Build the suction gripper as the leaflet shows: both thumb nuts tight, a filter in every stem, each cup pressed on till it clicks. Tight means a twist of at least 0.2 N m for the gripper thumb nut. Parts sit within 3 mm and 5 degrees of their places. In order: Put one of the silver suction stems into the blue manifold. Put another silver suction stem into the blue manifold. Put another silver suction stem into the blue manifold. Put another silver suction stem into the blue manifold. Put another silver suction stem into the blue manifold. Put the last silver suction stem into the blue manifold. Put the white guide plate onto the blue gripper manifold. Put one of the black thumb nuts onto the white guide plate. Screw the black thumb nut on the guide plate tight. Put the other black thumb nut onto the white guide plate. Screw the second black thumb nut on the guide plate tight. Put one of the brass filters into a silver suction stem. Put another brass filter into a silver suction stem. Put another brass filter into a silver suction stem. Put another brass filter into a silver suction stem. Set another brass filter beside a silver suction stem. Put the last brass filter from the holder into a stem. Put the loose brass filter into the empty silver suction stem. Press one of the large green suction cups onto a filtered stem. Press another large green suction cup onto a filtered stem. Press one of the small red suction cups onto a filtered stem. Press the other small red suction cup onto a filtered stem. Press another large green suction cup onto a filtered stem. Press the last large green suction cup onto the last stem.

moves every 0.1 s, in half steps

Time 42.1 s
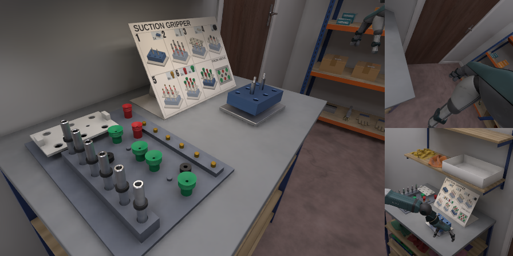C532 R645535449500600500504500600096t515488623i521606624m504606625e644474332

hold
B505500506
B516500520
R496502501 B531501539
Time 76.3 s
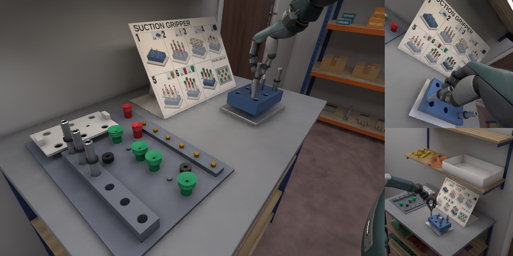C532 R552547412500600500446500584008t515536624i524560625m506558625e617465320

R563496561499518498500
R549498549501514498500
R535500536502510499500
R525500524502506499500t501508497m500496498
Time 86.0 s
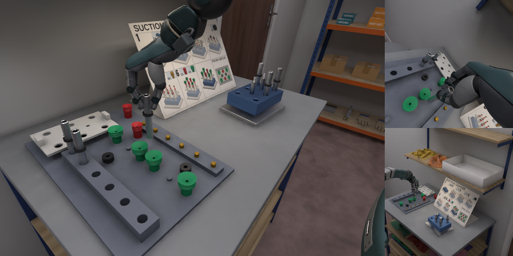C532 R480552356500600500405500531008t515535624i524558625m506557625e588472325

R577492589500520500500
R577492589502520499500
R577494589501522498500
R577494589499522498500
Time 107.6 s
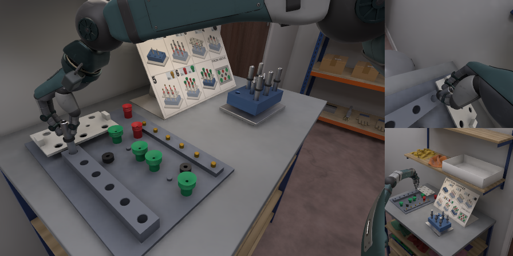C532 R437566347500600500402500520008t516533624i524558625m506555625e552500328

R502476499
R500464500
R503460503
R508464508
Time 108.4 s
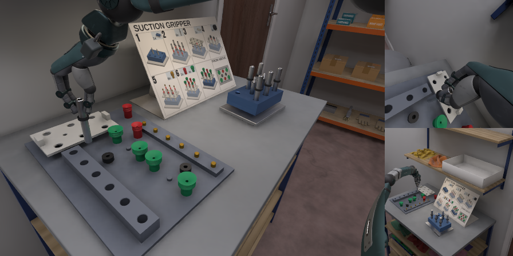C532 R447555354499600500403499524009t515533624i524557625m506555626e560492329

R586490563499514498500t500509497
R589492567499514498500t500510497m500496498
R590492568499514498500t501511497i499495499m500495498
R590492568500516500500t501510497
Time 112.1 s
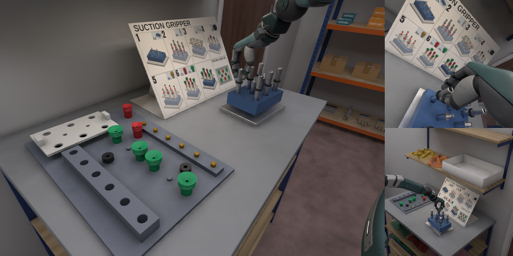C532 R540557425500600500444500583008t516533624i524557625m506555626e605469336

Rt500507498i499496498m500497498
Rt500502499i500499499m500499499
Rt500499500i500501500m500501500
Rt500497500i500503500m500503500
Rt500495500i500505500m500505500
Rt500492500i500509500m500512500
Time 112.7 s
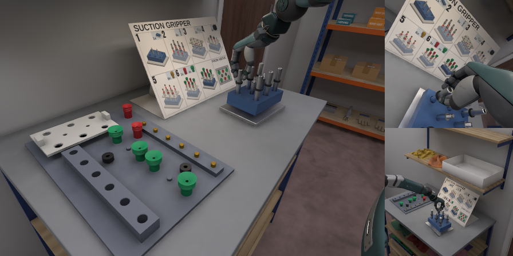C532 R540557425500600500444500583013t515531624i524559625m507557626e605469336

Rt500496500i500507500m500509500
Rt500499500i500504500
Rt500502500m500501500
R500496500
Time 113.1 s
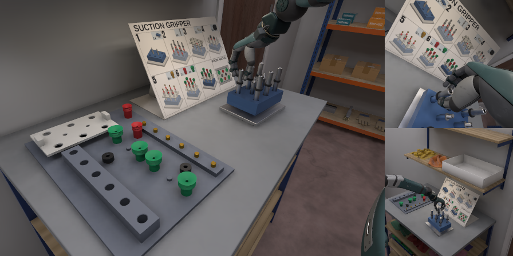C532 R540557425500600500444500583026t515526624i524567625m507567626e605469336

R500490500
R500480500
R502472499
R502460499
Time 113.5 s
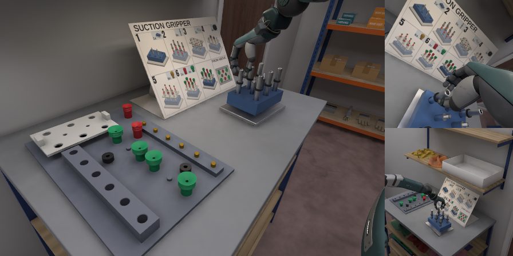C532 R540554425500600500444500583024t515527624i524567625m507567626e606468335

R500450500
R500448500
R500456500
R500474500
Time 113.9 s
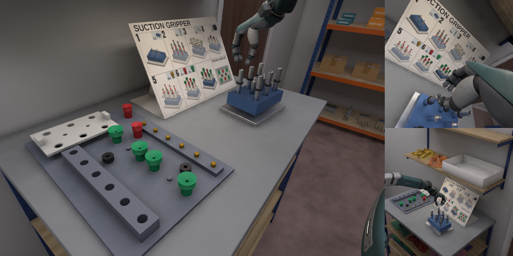C532 R541544425500600500444500583024t515527624i524567625m507567626e608468333

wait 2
R500500500
hold
Rt500493502i500510501m500504500
Rt498472501i500531498m500521500
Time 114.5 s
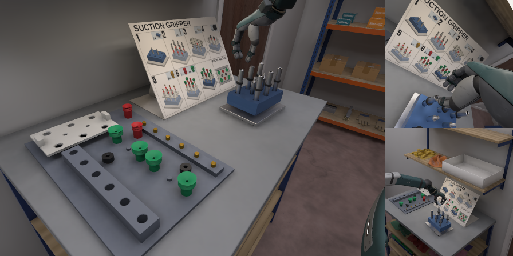C532 R541543425500600500444500583027t515526625i524568626m507567626e608467332

Rt498455494i499549490m499539495
Rt500447482i498550482m498552486
Ri497533485m498544483
Rt500479486i498517489
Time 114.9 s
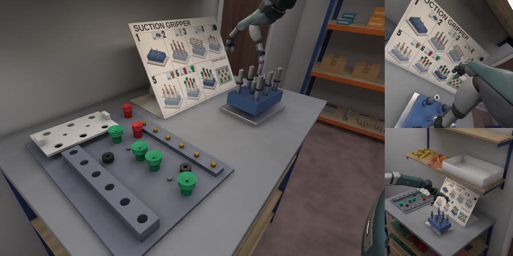C532 R541543425500600500444500583096t514477617i523619614m505612619e608467332

Rt501492493m499511493
Rt501497497
R498500499t501502503i500494506m500493506
R486502494500498500500t500512509i500488510m500488510
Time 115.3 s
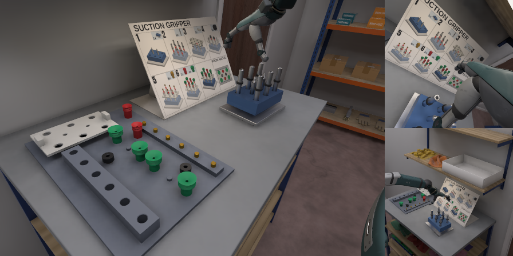C532 R540543425500600500444500583096t515464607i521629608m504629610e608467332

R469506484498494501500t500506505i500499500m500499500
R447512473499490502500t500501501i500495504m500496503
R430518464499488502500t500499500i500496503m500496503
R413522456499486504500t500501501i500496504m500495504
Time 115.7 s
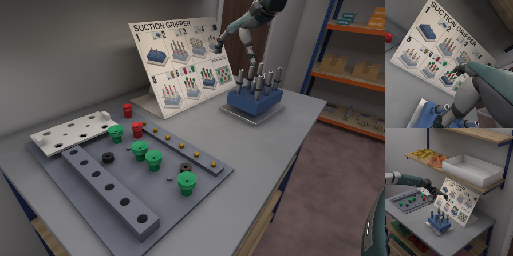C532 R531545420499600499439500579096t515470613i521621615m504622616e605468333

R404526452497486505500t500503502i500496502m500497502
R400526447495488505500t500504502
R400528445496490507500t500504502
R398526445496490507500t500500499i500499501m500499501
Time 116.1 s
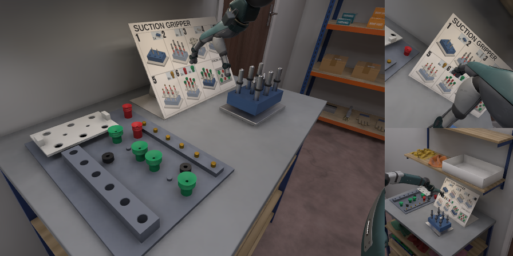C532 R511550410496600497432499573096t516474615i521617617m504619618e597471336

R398526445494492508500t500503501i500497502m500497501
R398526445494494508500t499500500i500501500m500499500
R398528447493496510500t500501501i500501499
R398528447493498510500i500502499m500501500
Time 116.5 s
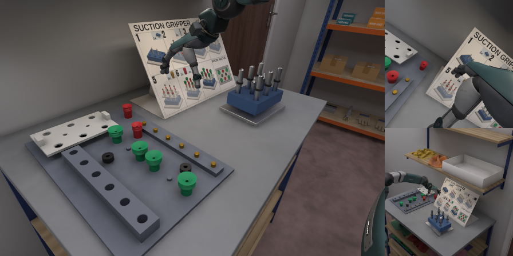C532 R490556400491599492428499570096t515476616i521617617m504617618e587475338

R399530449492498508500
R399530451492498508500
R399530451492498508500
R397530452494498508500
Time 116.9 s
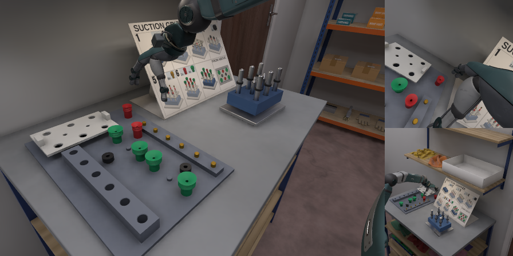C532 R469562390486598486427500569096t516476616i521618617m504618618e574483340

R398530454494496508500
R398530454493496506500
R398528454493496506500
R400526455495496505500
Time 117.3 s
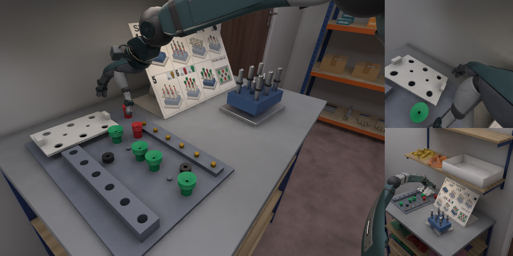C532 R448568380483597481425500567096t516476616i521618617m504618618e560496340

R405526456497496505500
R417526463497496503500
R434524473497496503500
R457520481
